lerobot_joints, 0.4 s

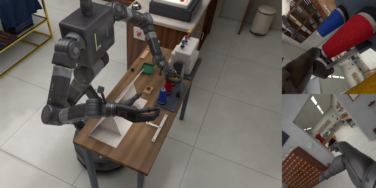R joints 12 48 19 109 -94 44 -121, 502 -352 487, 46 88 -7, 89 -46 6, 96, tips 15 -12 123, 21 106 124, 4 106 125, -13 107 122, -28 104 102. L joints 30 56 -74 96 68 30 -104, 501 204 159, 100 0 -1, 0 100 0, 13, tips 15 -31 124, 23 -59 125, 6 -59 125, -10 -38 59, -21 -40 53. Torso joints 386. Base. Camera 748 -1006 1240, -28 64 -71, 91 42 3
{"right_j1.pos": 11.9, "right_j2.pos": 48.5, "right_j3.pos": 18.8, "right_j4.pos": 108.5, "right_j5.pos": -93.6, "right_j6.pos": 44.3, "right_j7.pos": -121.4, "right_grip.pos": 100, "right_thumb_x.pos": 14.9, "right_thumb_y.pos": -12.0, "right_thumb_z.pos": 123.1, "right_index_x.pos": 21.1, "right_index_y.pos": 105.7, "right_index_z.pos": 124.2, "right_middle_x.pos": 3.9, "right_middle_y.pos": 106.3, "right_middle_z.pos": 125.3, "right_ring_x.pos": -12.5, "right_ring_y.pos": 106.7, "right_ring_z.pos": 121.6, "right_little_x.pos": -28.1, "right_little_y.pos": 104.4, "right_little_z.pos": 102.2, "left_j1.pos": 30.1, "left_j2.pos": 55.6, "left_j3.pos": -73.5, "left_j4.pos": 95.8, "left_j5.pos": 68.5, "left_j6.pos": 29.8, "left_j7.pos": -104.3, "left_grip.pos": 14, "left_thumb_x.pos": 15.4, "left_thumb_y.pos": -30.5, "left_thumb_z.pos": 124.2, "left_index_x.pos": 23.1, "left_index_y.pos": -59.1, "left_index_z.pos": 125.4, "left_middle_x.pos": 6.3, "left_middle_y.pos": -59.0, "left_middle_z.pos": 124.9, "left_ring_x.pos": -9.8, "left_ring_y.pos": -38.0, "left_ring_z.pos": 58.7, "left_little_x.pos": -21.3, "left_little_y.pos": -39.7, "left_little_z.pos": 52.9, "t1.pos": 386.4, "forward.pos": 0.0, "left.pos": 0.0, "turn_left.pos": 0.0}

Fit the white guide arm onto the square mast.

{"right_j1.pos": 11.9, "right_j2.pos": 48.5, "right_j3.pos": 18.8, "right_j4.pos": 108.5, "right_j5.pos": -93.6, "right_j6.pos": 44.3, "right_j7.pos": -121.4, "right_grip.pos": 100, "right_thumb_x.pos": 14.9, "right_thumb_y.pos": -12.0, "right_thumb_z.pos": 123.1, "right_index_x.pos": 21.1, "right_index_y.pos": 105.6, "right_index_z.pos": 124.3, "right_middle_x.pos": 3.9, "right_middle_y.pos": 106.3, "right_middle_z.pos": 125.3, "right_ring_x.pos": -12.6, "right_ring_y.pos": 106.7, "right_ring_z.pos": 121.6, "right_little_x.pos": -28.2, "right_little_y.pos": 104.3, "right_little_z.pos": 102.2, "left_j1.pos": 30.1, "left_j2.pos": 55.6, "left_j3.pos": -73.5, "left_j4.pos": 95.8, "left_j5.pos": 68.5, "left_j6.pos": 29.7, "left_j7.pos": -104.3, "left_grip.pos": 34, "left_thumb_x.pos": 15.3, "left_thumb_y.pos": -22.1, "left_thumb_z.pos": 124.2, "left_index_x.pos": 23.1, "left_index_y.pos": -70.3, "left_index_z.pos": 125.4, "left_middle_x.pos": 6.3, "left_middle_y.pos": -70.3, "left_middle_z.pos": 124.9, "left_ring_x.pos": -9.8, "left_ring_y.pos": -39.0, "left_ring_z.pos": 63.7, "left_little_x.pos": -21.4, "left_little_y.pos": -38.6, "left_little_z.pos": 58.0, "t1.pos": 386.4, "forward.pos": -0.1, "left.pos": 0.1, "turn_left.pos": 0.0}
